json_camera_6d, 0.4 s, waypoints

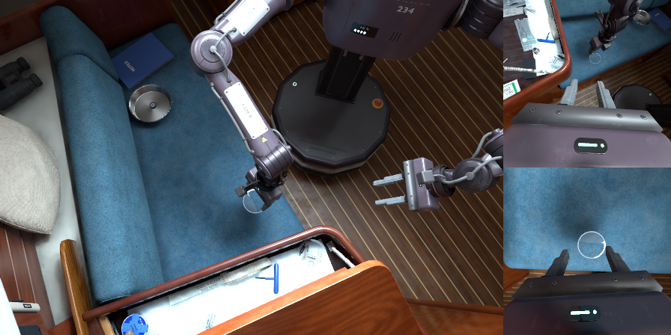R 17 91 1168, -18 43 89, -59 -77 25, 71. L 306 60 892, -67 22 71, 0 -96 29, 36. Camera 1760, -1 -30 -96
{"right": {"position": [0.017, 0.091, 1.168], "rotation": [-0.788, 0.475, -0.392, -0.588, -0.769, 0.251], "gripper": 0.071}, "left": {"position": [0.306, 0.060, 0.892], "rotation": [-0.745, -0.194, -0.638, -0.002, -0.956, 0.293], "gripper": 0.036}}

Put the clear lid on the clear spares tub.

{"right": {"position": [0.008, 0.099, 1.213], "rotation": [-0.840, 0.403, -0.364, -0.507, -0.822, 0.258], "gripper": 0.103}, "left": {"position": [0.306, 0.060, 0.892], "rotation": [-0.746, -0.194, -0.637, -0.002, -0.956, 0.294], "gripper": 0.036}}
